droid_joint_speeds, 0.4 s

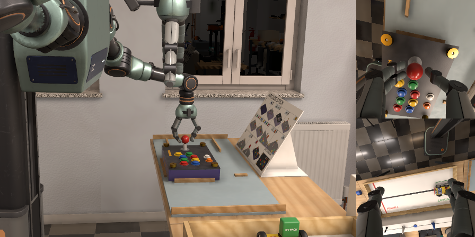R joints 28 98 125 -67 109 127, 330 -398 534, 0 0 -100, 0 100 0, 126, tips 0 -75 146, 12 74 147, -12 74 147. L joints 0 59 59 63 -75 169, 358 673 110, 0 0 -100, 96 28 0, 38, tips 0 28 146, 12 -27 147, -12 -27 147. Torso joints 906. Base. Camera 357 -1232 649, -2 97 -23, 100 2 2

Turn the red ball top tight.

[0.00, 0.00, 0.00, 0.00, 0.00, 0.00, 0.00, 0.000, 0.000, 0.000, 0.000, 0.000, 0.000, 0.000, 0.000, 0.000, 0.00, 0.00, 0.00, 0.00, 0.00, -0.08, 0.78, 0.000, -0.013, 0.000, 0.000, 0.015, 0.000, 0.000, 0.013, 0.000, 0.000, 0.000, 0.000, 0.000]
